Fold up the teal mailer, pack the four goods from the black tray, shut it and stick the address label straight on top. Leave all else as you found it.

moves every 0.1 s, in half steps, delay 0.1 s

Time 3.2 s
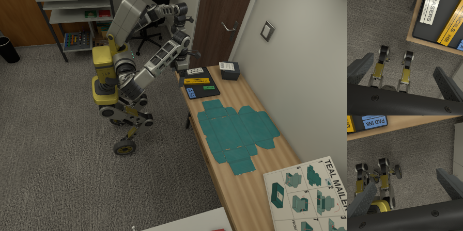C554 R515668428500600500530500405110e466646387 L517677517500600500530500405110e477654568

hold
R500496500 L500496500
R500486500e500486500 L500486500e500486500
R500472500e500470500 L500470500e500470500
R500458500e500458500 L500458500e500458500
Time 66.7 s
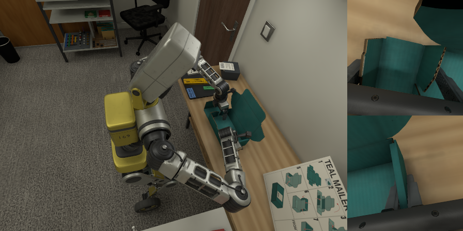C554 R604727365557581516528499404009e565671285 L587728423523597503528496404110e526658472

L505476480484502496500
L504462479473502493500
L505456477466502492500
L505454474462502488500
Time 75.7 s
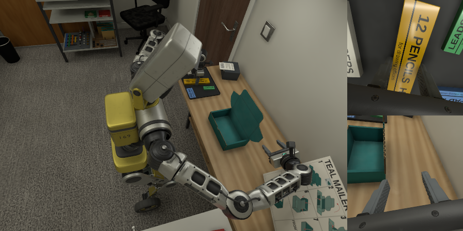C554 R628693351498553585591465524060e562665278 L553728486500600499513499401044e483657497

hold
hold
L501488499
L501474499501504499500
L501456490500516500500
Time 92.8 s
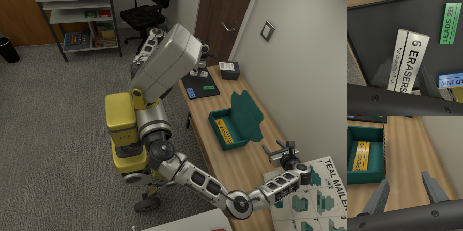C554 R628693352498553585591465524060e562665278 L557714490500600500485500401044e485655496

L516480415500536500500
L519484415500536500500
L522486415500538500500
L523490416500538500500e551486480
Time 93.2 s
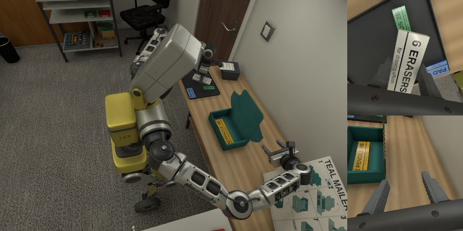C554 R628693352498553585591465524060e562665278 L560710472500600500458500409044e492653494

L526494416499536499500
L526496416497536500500
L527498418499536501500
L530500418500536500500
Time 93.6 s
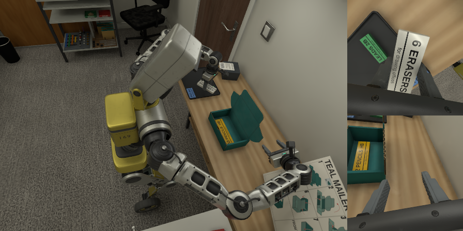C554 R628693352498553585591465524060e562665278 L566709453500600500435500424044e503651489

L529500416500536500500
L529498416500536500500
L529498416499536499500e555492453
L529500416499538499500
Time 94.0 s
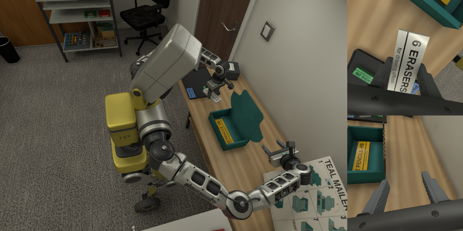C554 R628693352498553585591465524060e562665278 L572708435499600500417500445044e516651481

L527500418500538500500
L526500416500534500500
L526500416499520499500
L526500416
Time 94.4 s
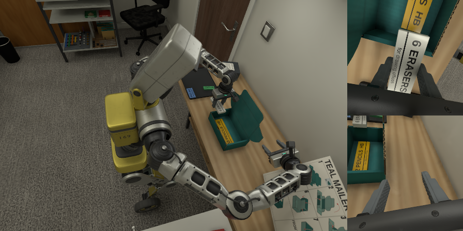C554 R628693352498553585591465524060e562665278 L578709417499600500405499470044e528651469

L526502416e542496429
L525502418501500499500
L523506425
L521512433
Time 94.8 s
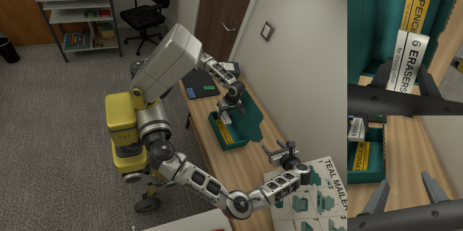C554 R628693352498553585591465524060e562665278 L584709399500600500404500472044e537651454

L516518449
L511522463
L505532483
L501540496
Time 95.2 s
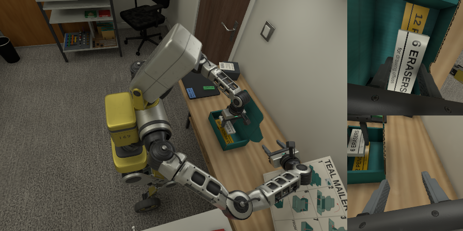C554 R628693352498553585591465524060e562665278 L587713387500600500404500472044e541655442

L500546500
L500546500e501516499
L500534500
L500518500
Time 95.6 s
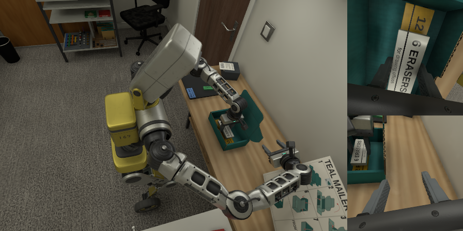C554 R628693352498553585591465524060e562665278 L587722387500600500404500472044e541658441

hold
hold
hold
L500500500500500500515
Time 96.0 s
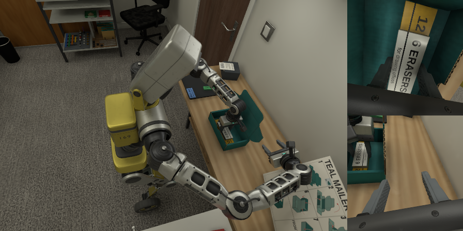C554 R628693352498553585591465524060e562665278 L587725387500600500404500472044e541659441

L500500500500500500510
hold
hold
L500486500
